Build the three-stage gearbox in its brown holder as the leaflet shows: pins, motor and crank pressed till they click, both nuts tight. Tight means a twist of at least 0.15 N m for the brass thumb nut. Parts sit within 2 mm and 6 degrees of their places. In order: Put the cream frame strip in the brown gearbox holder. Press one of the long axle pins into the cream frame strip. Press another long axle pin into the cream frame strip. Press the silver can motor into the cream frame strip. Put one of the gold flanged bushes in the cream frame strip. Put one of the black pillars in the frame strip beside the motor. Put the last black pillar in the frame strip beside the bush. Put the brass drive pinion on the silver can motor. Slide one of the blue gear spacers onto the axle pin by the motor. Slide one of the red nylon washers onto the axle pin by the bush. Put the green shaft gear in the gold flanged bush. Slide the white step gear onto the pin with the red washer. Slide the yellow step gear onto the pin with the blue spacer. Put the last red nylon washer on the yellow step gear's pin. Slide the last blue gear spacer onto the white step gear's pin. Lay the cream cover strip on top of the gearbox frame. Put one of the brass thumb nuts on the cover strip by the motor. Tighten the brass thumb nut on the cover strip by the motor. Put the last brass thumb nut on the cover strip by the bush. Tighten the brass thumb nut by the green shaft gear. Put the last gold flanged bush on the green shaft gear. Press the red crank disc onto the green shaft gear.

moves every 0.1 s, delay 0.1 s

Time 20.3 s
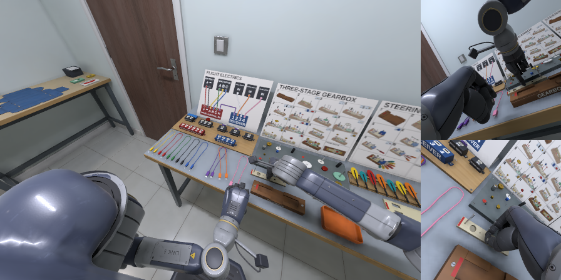C546 R563641333500600500540500592000t514541624i517551625m506544569r490541561l479540555e611588258 L533629307539565566481575437000t521456580i518452625m506457574r490460566l478462560e431634266

R484502508i503485494m500500497r500500497l500501498
R488502506m500500497l500501498
Rm500500497r499501498l500501498
Rm500501498l500501498
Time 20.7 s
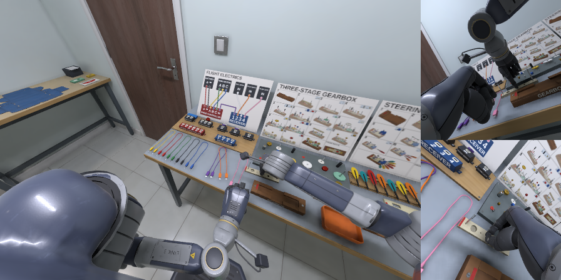C546 R557640336500600500540500592000t513542624i517550625m506544565r490541558l478541553e608588262 L533629307539565566481575437000t521456580i518452625m506457574r490460566l478462560e431634266

R499502499m500501498r500501498
Rr500501499
R499500499
R499496499r500501499
R499492499
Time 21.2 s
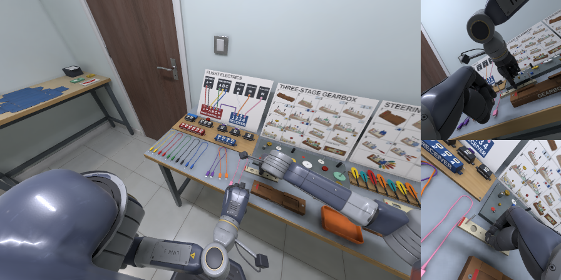C546 R557640336500600499540500592000t514541624i517550625m506545563r490542556l478542551e608588262 L533629307539565566481575437000t521456580i518452625m506457574r490460566l478462560e431634265

R499490499
R499492499
hold
hold
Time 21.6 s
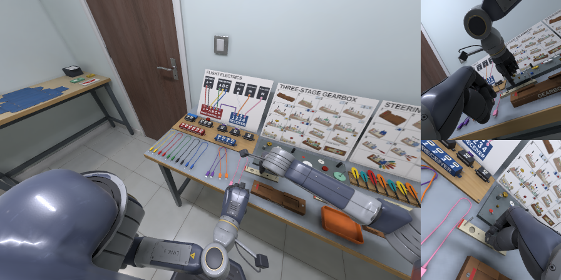C546 R557637336500600500540500592000t514541624i517550625m506545563r490543556l478542551e608587263 L533629307539565566481575437000t521456580i518452625m506457574r490460566l478462560e431634265

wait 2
Rt502511496i501489496m500501499r499501499l500500499
Rt501503499i500496499
R501500499i501497499m500499502r500500502l501499501
Rt501502498i501498499m500498504r500499504l501498503
Rt501503499i501499500m500498506r500498505l501498504
Rt501503499i500501500m500499506r500498505l501499504
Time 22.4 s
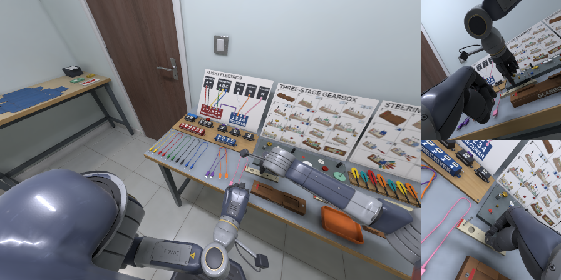C546 R557637336500600500540500592000t514539624i517549625m506544565r490542558l479541552e608587262 L533629307539565566481575437000t521456580i518452625m506457574r490460566l478462560e431634265

R499499500t501504499i500500499l500499503
R499496500t501501499i500503500m500500503
R499492499t501491500i499513502m500500503r500500502l500500502
R499490499t501482500i498523502m500500504r500500502l500500502
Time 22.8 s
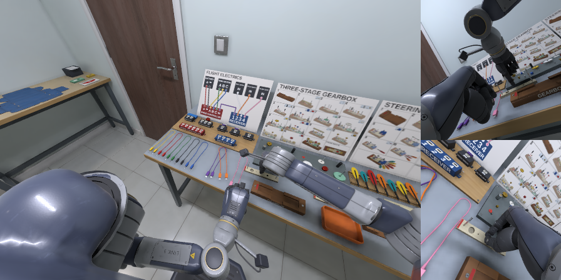C546 R557636336500600500540500592000t514538624i518550625m506543570r490541562l478539556e608586263 L533629307539565566481575437000t521456580i518452625m506457574r490460566l478462560e431634265

R500490499t500482500i497523501m500500504r500500502
R500492499i498519499r500500502l500500502
Rt500495500i499507498r500500502
hold
